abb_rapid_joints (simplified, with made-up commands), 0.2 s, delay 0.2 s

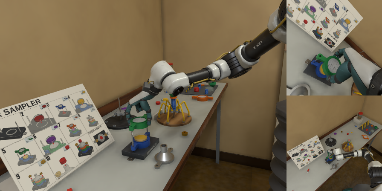R joints -13 59 110 23 -69 65, 402 -511 126, 0 0 -100, 75 -66 0, 69, tips 15 6 124, 24 90 125, 6 90 125, -10 43 56, -22 42 51. Torso joints 401. Base. Camera 555 269 461, -21 -94 -28, -97 24 -7
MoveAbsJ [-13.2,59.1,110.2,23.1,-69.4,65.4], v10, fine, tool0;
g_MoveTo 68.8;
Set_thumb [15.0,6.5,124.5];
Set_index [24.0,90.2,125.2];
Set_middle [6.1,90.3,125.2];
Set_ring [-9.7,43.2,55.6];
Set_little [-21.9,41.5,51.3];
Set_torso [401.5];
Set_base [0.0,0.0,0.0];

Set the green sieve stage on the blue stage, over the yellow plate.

MoveAbsJ [-13.2,58.0,109.2,22.1,-68.2,64.9], v30, fine, tool0;
g_MoveTo 54.1;
Set_thumb [16.2,29.1,122.2];
Set_index [22.8,78.0,125.4];
Set_middle [6.1,78.5,124.1];
Set_ring [-9.8,43.5,55.4];
Set_little [-21.2,40.9,52.0];
Set_base [-0.1,-0.1,0.0];
